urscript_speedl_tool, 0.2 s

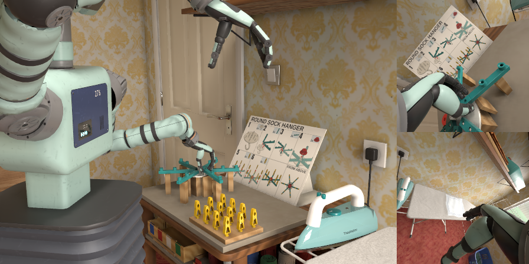R 73 30 759, 0 100 0, 98 0 -20, 81, tips 13 -10 103, 18 89 104, 3 90 105. L 15 442 1463, 0 100 0, -88 0 -48, 20, tips 12 -23 105, 18 -56 106, 4 -55 106. Base. Camera 567, -1 20 98, 100 3 0

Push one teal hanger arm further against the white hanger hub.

speedl(in_tool([0.000, 0.000, 0.000, 0.00, 0.00, 0.00]), a=5) # right
rq_move(0) # right
set_thumb([0.000, 0.000, 0.000]) # right
set_index([0.000, 0.000, 0.000]) # right
set_middle([0.000, 0.000, 0.000]) # right
speedl(in_tool([0.000, 0.000, 0.000, 0.00, 0.00, 0.00]), a=5) # left
rq_move(207) # left
set_thumb([-0.001, -0.016, 0.000]) # left
set_index([0.000, 0.025, 0.000]) # left
set_middle([0.000, 0.020, 0.000]) # left
set_base([0.000, 0.000, 0.00])
